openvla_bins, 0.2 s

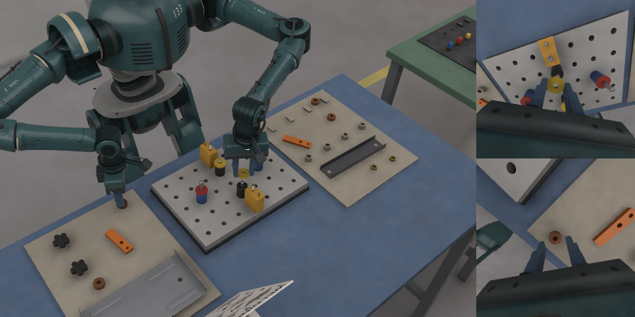R -318 101 1381, -3 69 72, 15 72 -68, 40. L 15 34 1358, -4 69 72, -99 7 -13, 32. Base. Camera 1971, 3 -69 -72

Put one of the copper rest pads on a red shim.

128 128 128 128 128 128 92 126 135 129 129 128 128 0 128 128 128
